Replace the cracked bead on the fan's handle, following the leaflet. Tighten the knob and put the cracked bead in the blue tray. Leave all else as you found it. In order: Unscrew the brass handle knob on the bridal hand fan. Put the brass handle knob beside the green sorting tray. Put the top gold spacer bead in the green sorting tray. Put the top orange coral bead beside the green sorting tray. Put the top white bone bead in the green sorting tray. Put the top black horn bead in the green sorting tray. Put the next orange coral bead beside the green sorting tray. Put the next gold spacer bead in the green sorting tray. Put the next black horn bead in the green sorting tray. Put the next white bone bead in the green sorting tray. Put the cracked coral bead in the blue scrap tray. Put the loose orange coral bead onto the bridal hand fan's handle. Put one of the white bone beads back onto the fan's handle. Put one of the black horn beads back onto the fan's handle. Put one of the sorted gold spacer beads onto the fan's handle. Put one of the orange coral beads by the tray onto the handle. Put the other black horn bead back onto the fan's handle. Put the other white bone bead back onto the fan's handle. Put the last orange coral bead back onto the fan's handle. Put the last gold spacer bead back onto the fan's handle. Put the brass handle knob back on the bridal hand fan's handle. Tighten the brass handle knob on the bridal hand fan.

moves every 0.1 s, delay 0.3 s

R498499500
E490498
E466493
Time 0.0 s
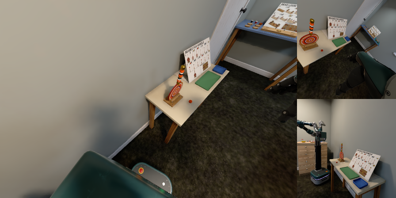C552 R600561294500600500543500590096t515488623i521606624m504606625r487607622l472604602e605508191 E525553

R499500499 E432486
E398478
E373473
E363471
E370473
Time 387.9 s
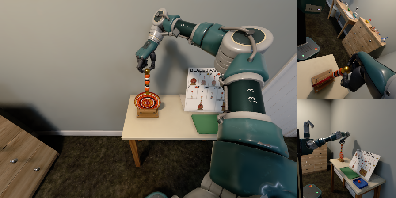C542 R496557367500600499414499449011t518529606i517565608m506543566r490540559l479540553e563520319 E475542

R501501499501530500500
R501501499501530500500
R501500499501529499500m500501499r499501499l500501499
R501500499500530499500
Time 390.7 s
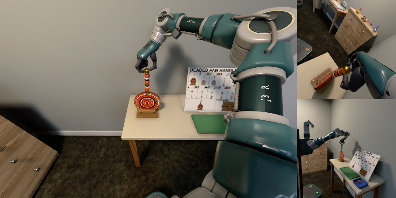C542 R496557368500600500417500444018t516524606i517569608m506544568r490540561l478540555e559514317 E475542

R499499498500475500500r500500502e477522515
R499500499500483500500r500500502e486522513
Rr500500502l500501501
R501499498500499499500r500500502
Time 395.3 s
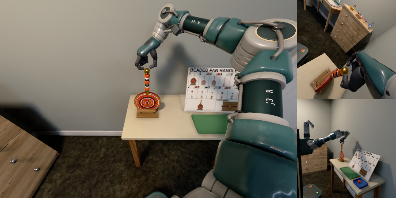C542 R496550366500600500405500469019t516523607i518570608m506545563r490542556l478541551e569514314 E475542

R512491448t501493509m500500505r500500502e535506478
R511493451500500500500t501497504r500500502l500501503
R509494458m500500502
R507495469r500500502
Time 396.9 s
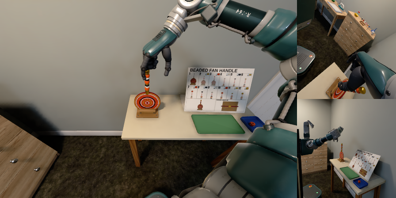C542 R505542332500600500405500469047t515504623i515589624m506544574r490540566l479539560e590517299 E475542

hold
hold
hold
hold
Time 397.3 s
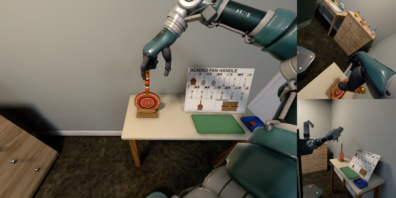C542 R505542333500600500405500469047t515504623i515589624m506544574r490540566l479539560e590517299 E475542

done
